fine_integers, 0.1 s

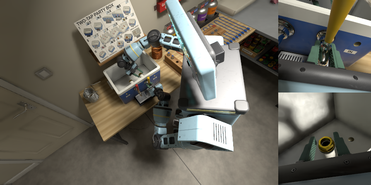R 464 -240 157, -59 -8 -80, -60 -62 50, 42. L 363 -144 163, 68 -63 -36, -68 -73 0, 23. Base. Camera 175 386 1079, 24 -42 -87, -96 -22 -16
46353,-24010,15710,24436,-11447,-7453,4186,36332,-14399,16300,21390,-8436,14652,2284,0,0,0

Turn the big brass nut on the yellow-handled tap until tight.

46349,-24059,15536,25185,-11537,-6924,4186,36347,-14387,16302,21384,-8427,14677,0,-1,-8,-1
